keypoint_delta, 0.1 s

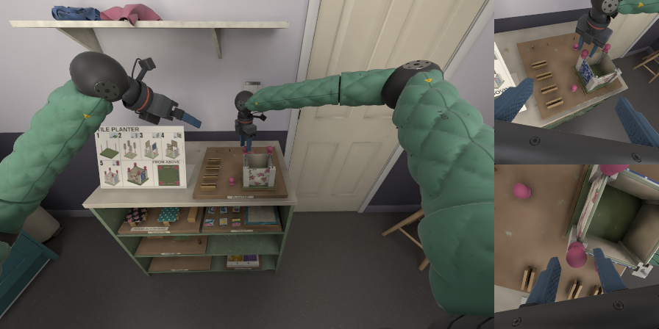R -6 439 715, 0 100 0, 56 0 -83, 44. L -193 212 498, 42 66 62, 84 -2 -54, 110. Base. Camera 623, 0 61 79, 100 0 0

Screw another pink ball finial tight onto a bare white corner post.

R502472506496501497505501503 L500500500 B500500500
